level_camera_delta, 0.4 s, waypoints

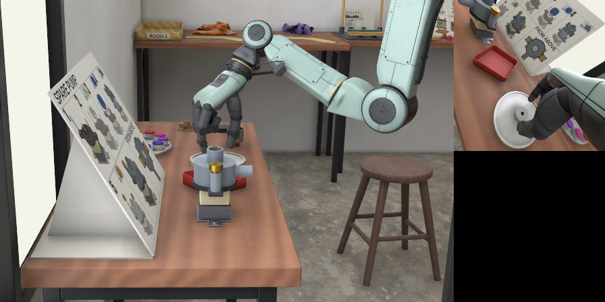R -13 421 1493, 0 100 0, -82 0 -57, 31, tips 19 22 149, 19 91 150, 8 52 89, -13 49 80. Base. Camera 466, 1 28 96, 100 -2 0

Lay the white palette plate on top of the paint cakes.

R501506500500500500499t500501500i500498499m500500500r500500500 B500500500
